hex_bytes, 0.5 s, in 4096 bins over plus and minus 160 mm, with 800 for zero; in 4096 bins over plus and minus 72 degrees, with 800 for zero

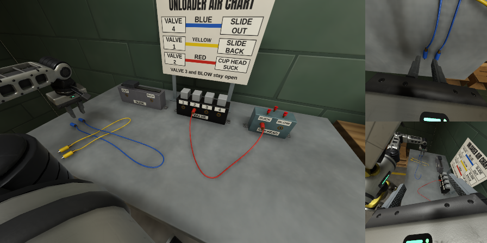R 255 -96 96, -76 45 46, 28 -41 87, 110. L -465 329 463, -26 95 15, -50 0 -86, 28. Base. Head 35 39. Camera 387, 0 63 77, 100 0 0

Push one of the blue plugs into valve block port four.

8008008008008008000008117E59167E07EE791BE7800800800800800
